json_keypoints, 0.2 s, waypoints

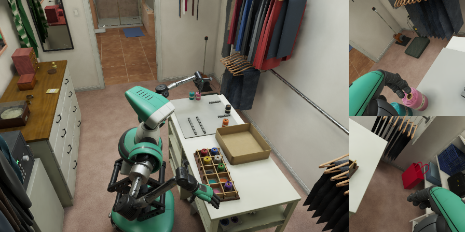R 377 -491 284, 0 0 -100, 100 0 0, 96, tips 15 -12 123, 21 106 124, 4 106 125, -13 107 122, -28 104 102. L 450 746 141, 0 -1 -100, -18 -98 1, 60, tips 15 -9 124, 24 -84 125, 6 -84 126, -9 -40 66, -21 -39 59. Base. Camera 254 -1175 1293, -1 80 -60, 100 2 0
{"right": {"points": [377.4, -491.0, 404.5, 319.4, -491.0, 284.5, 435.4, -491.0, 284.5], "thumb": [15.0, -12.0, 123.1], "index": [21.1, 105.7, 124.2], "middle": [4.0, 106.3, 125.3], "ring": [-12.5, 106.7, 121.6], "little": [-28.2, 104.4, 102.2]}, "left": {"points": [450.1, 747.4, 261.4, 442.4, 706.6, 142.0, 456.9, 785.1, 140.9], "thumb": [15.3, -9.3, 124.2], "index": [24.1, -84.0, 125.5], "middle": [6.5, -84.1, 125.7], "ring": [-9.5, -40.4, 65.6], "little": [-21.4, -39.1, 59.4]}, "base": [0.0, 0.0, 0.000]}

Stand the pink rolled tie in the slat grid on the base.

{"right": {"points": [377.7, -491.0, 404.4, 319.6, -491.0, 284.4, 435.6, -491.0, 284.4]}, "left": {"points": [446.8, 792.6, 246.9, 441.7, 752.6, 127.0, 450.7, 832.1, 126.8], "thumb": [15.3, -9.1, 124.2], "index": [24.0, -84.2, 125.5], "middle": [6.4, -84.3, 125.7], "ring": [-9.5, -40.4, 65.7], "little": [-21.2, -39.1, 59.5]}}
